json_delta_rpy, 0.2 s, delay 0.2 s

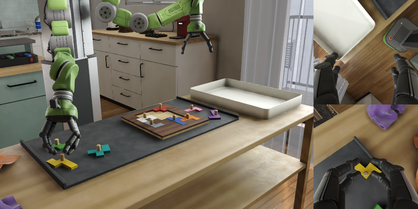R 451 -541 59, 34 -46 -82, -81 -59 0, 25, tips 18 -21 146, 18 20 147, -18 21 146, -18 -20 147. L 400 408 216, 9 -7 -99, -85 -52 -4, 126, tips 18 74 147, 18 -74 147, -18 -74 147, -18 74 147. Base. Camera 1186 -1064 484, -55 77 -32, 82 58 -2

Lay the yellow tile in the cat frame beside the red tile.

{"right": {"position": {"x": 0.2, "y": 0.5, "z": -3.5}, "grip": 0.10, "thumb": {"thumb_x": 0.0, "thumb_y": 2.2, "thumb_z": 0.0}, "index": {"index_x": 0.0, "index_y": -2.6, "index_z": 0.0}, "middle": {"middle_x": 0.0, "middle_y": -2.0, "middle_z": 0.0}, "ring": {"ring_x": 0.0, "ring_y": 2.5, "ring_z": 0.0}}}
